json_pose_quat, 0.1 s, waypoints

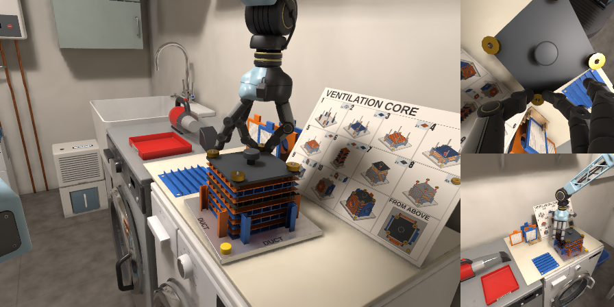R 653 -142 173, 0 0 -100, -43 90 0, 13, tips 0 -18 173, 30 95 176, 0 18 176, -30 95 176. Base. Camera 92 -519 402, 71 60 -36, 65 -76 3
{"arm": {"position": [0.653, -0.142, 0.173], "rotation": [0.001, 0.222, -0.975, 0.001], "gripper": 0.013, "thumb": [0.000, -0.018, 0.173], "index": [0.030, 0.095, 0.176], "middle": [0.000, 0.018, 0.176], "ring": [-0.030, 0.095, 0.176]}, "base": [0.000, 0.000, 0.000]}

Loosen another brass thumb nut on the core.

{"arm": {"position": [0.653, -0.142, 0.172], "rotation": [-0.004, 0.222, -0.975, 0.002], "gripper": 0.000, "thumb": [0.000, 0.006, 0.161], "middle": [0.000, -0.020, 0.154]}, "base": [0.000, 0.000, -0.001]}
